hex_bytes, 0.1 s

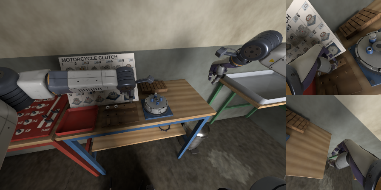R 368 285 453, 0 100 0, 3 0 100, 10, tips 15 29 124, 15 64 125, 6 44 74, -10 40 66, -21 39 60. L -70 387 416, 1 100 0, 21 0 -98, 1, tips 15 -35 124, 16 -57 125, 6 -45 63, -10 -42 56, -22 -42 51. Base. Camera 1308, 0 65 76, 100 0 0

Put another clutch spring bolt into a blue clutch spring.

800800800800800800E7180080080080080080080080080080080080080080080091A86278A7FC8026DCFFF800800800800800800800800800800800800800800800800800800
